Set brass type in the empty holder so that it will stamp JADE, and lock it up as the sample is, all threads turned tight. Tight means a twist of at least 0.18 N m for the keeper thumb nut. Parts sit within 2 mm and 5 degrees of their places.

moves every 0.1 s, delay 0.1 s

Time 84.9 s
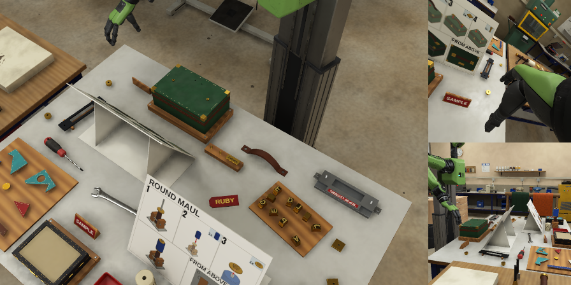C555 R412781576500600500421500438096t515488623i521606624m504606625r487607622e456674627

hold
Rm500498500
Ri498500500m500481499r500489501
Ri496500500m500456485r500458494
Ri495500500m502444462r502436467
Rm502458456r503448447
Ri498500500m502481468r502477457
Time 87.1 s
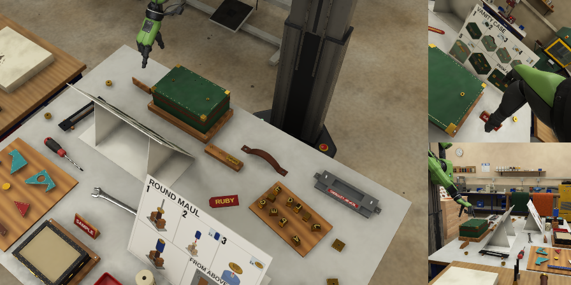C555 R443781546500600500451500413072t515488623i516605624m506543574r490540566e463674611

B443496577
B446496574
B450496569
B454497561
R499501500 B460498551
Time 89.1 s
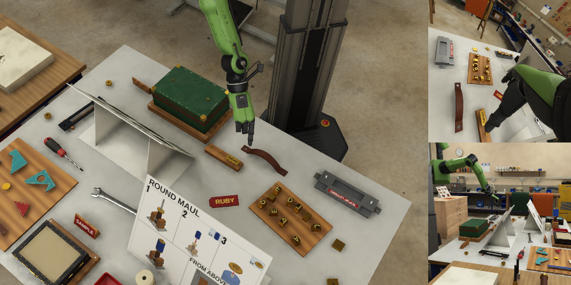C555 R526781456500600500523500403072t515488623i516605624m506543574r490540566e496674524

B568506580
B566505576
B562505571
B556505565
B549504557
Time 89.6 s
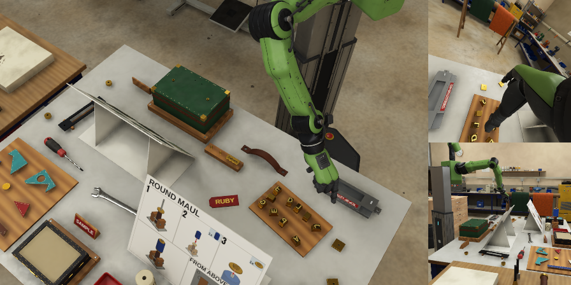C555 R580782405500600500549500413072t515488623i516605624m506543574r490540566e532674461

B541503545
B532502534
R497499503 B523502524
B513501513
R497499502
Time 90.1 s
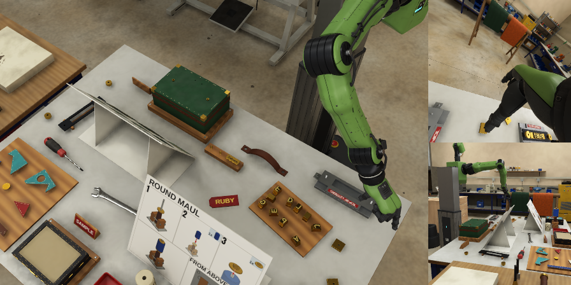C555 R613782386500600500561501421072t515488623i516605624m506543574r490540566e561674431

hold
hold
hold
hold
hold
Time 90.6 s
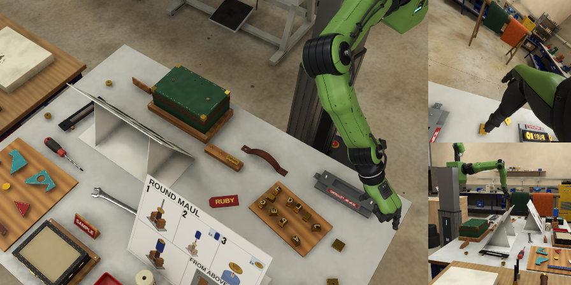C555 R612781387500600500561500421072t515488623i516605624m506543574r490540566e561674430

R500500500
hold
hold
hold
R493505504499506499500t500507501i500493501 B500500500
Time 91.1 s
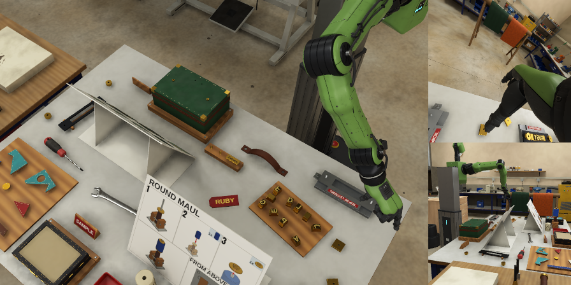C555 R612781386500600500562500421072t515488623i516605624m506543574r490540566e561674430

R484510509498513497500t500512501i500489501
R475515514497520495500t500513501i500488501
R469518517496524495500t500513500i500486500
R468520519496527496500t500513500i500486500
R471519518497527497500t500513500i500487500
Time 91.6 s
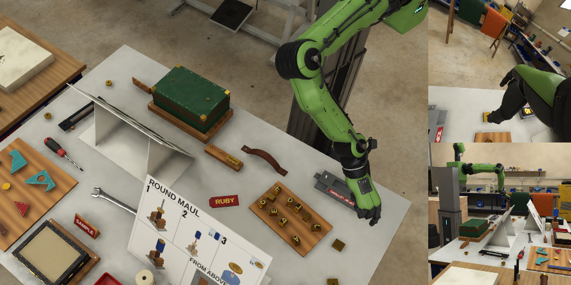C555 R601789392506600494533492406047t515504624i516588625m506543574r490540566e548686440

R473519518498527497500t500513500i500487500
R474520517498528498500t500511500i500489500
R475520517499528500500t500509500i500495500
R476520516500528501500t500501500i500496500
R479520515501528502500t500502500i499498500
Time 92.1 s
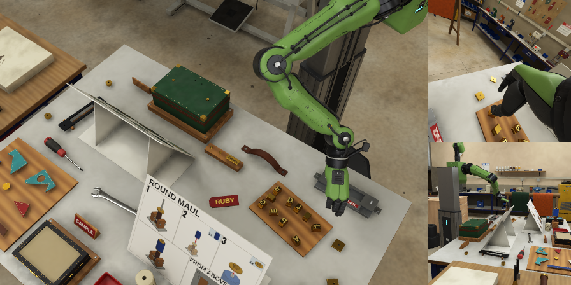C555 R587799401504599488482489402022t515521624i516572625m506543574r490540566e536711463

R481520515502527502500t500502499i500496499
R484517513503524502500t501515497i501486497m500500498r500500498
R486514510503521503500t500504500i500496500m500501500r500500499
R490510507502516503500t501512498i501489498m500500498r500500498
R493507505502510502500t499494502i499508502m500500502r500500501
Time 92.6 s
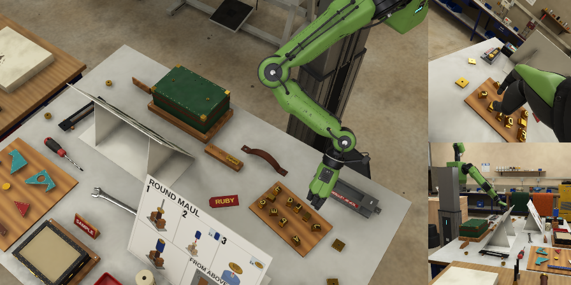C555 R578809409496600492442491419010t516529623i516564624m506543573r490540565e541732477

R497503503501505501500i499507501
hold
Rt500496500r500500501
hold
hold
hold
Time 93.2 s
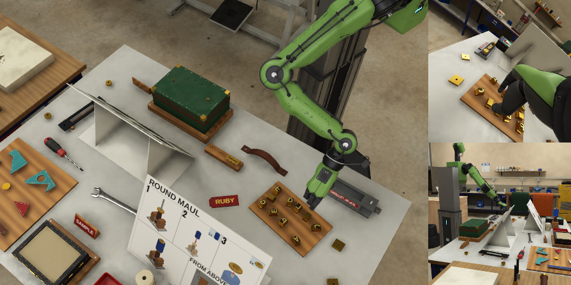C555 R576810410494600494437491423019t515523624i515570625m506543575r490540566e543736479

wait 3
R496506498501500501500
R493514496503501502500
R490522496505502503500
R489526496506502504500
R491523497506501503500
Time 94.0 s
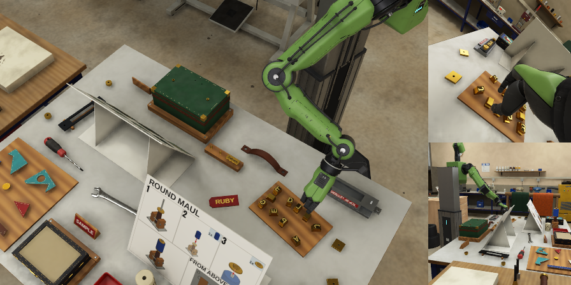C555 R573815409491600498436493424019t515523624i515570625m506543575r490540566e547740479

R494517499505500502500
R497508500
R499502500
hold
hold
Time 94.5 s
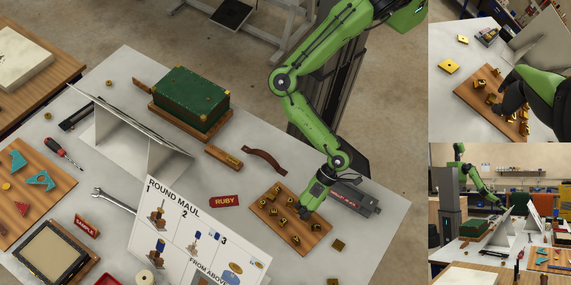C555 R570823408488599505435496424019t515523624i515570625m506543575r490540566e551745480

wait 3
R502500498501500501500
R505501496502500501500
R504506497502500500500
R502511498501500499500t500504500i500496500
R500510500501500499500t500505500i500495500
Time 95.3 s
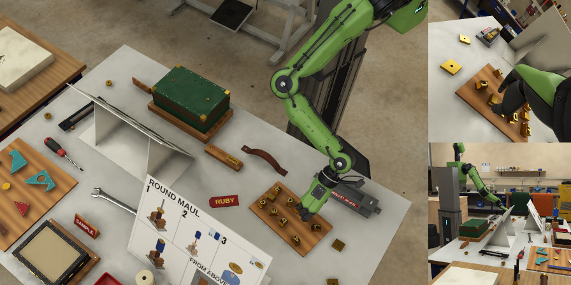C555 R572824407488599507435497424019t515523624i515570625m506543575r490540566e554747479

R500506500
Rt500504500i500495500
Rt500499500i500495500
Rt500502499i500497499m500500499
Rt501507498i501494498m500500498r500500498
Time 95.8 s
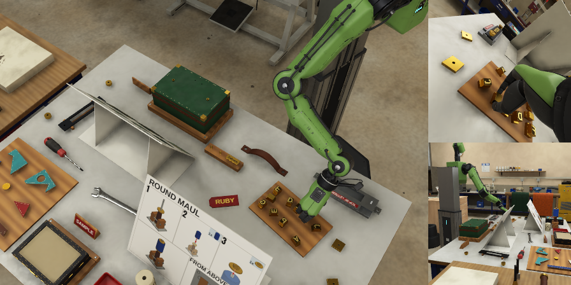C555 R572827407489599508435499424012t515527624i515565626m506543574r490540566e555748479

Rm500500497r500500497
R500497500t501507499i501494499m500500497
R500492500499500501500t501507499i501494499m500500497r500500497
R501483500498500502500t501508499i501492498m500500497r500500497
R502476502497502503500t501510498i501490497m500500497
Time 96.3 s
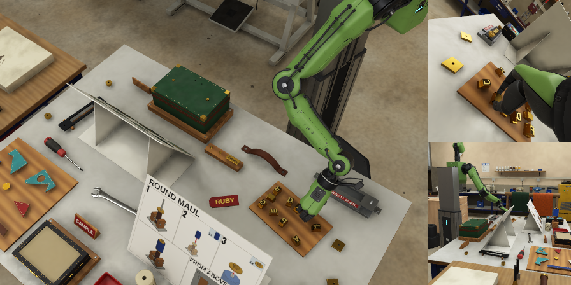C555 R572825407488599508435498424009t515529624i516563625m506543571r490540563e555748479

R506477507498510502500t501511497i501489496m500500497r500500497
R510481512498518501500m500500497
R514484514499522500500
R513486515499522501500t501511497i502490497m500500497r500501498
R511493513500518500500
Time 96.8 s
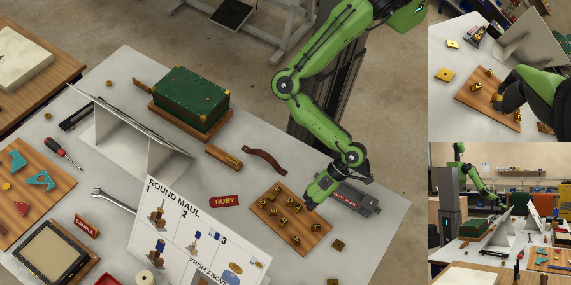C555 R575815411487599507420493440008t515530624i515562625m506544566r490540559e555748478

R507500510501513500500
R504503506501507500500m500501498r500501498
hold
hold
R500500500500500500500
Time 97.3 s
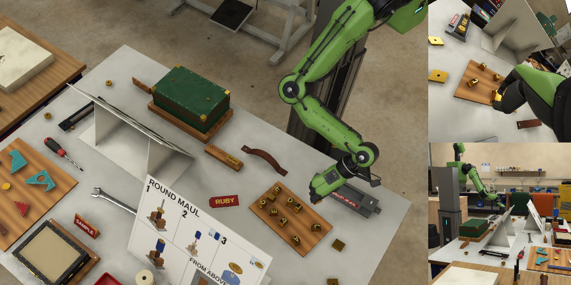C555 R579813416489599510410494457009t515530624i516562625m506545563r490542556e560752478

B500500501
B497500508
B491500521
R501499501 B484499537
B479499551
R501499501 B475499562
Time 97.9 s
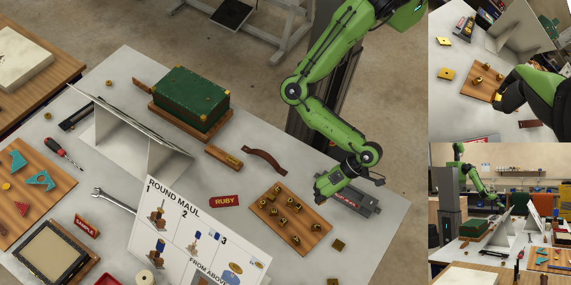C555 R584814415488599509412494452009t515530624i516562625m506545563r490542556e562752477

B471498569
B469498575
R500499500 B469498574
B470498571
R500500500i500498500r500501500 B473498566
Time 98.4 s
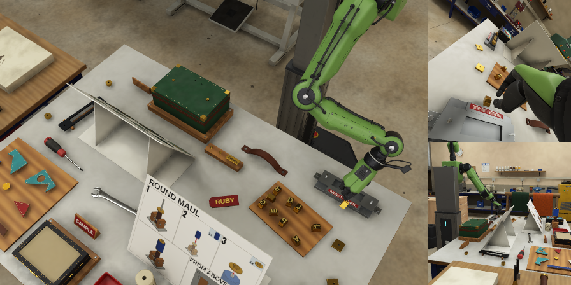C555 R606813418486599506427494432000t516538622i517554622m506545563r490542556e569752472

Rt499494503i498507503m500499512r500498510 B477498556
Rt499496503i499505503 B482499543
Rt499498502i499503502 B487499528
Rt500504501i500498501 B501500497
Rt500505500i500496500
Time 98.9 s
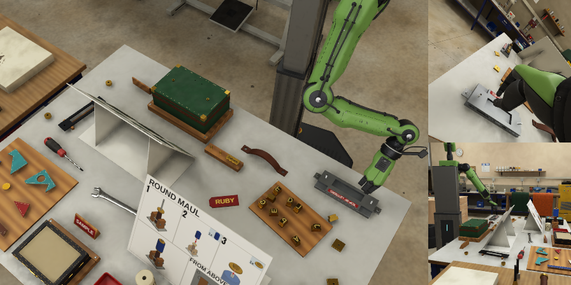C555 R621813424486599503441494419000t515535624i516558625m506543574r490540565e576752470

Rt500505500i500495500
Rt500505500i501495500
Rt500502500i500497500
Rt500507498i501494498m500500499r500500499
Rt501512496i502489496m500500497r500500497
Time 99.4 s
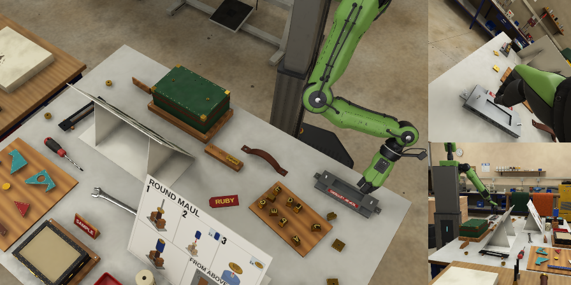C555 R620813423486599504439494421000t515541625i516554626m506544575r490540566e575752470

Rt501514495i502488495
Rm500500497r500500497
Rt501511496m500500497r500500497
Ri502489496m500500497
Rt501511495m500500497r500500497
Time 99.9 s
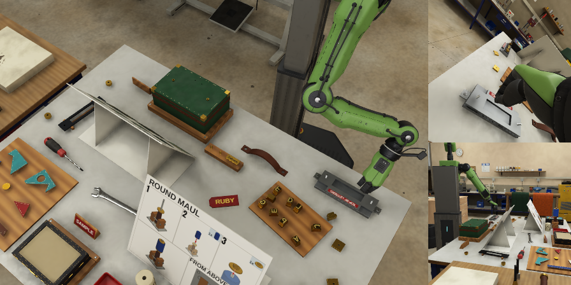C555 R620813423486599504439494421000t515543624i516552625m506544571r490540562e575752470

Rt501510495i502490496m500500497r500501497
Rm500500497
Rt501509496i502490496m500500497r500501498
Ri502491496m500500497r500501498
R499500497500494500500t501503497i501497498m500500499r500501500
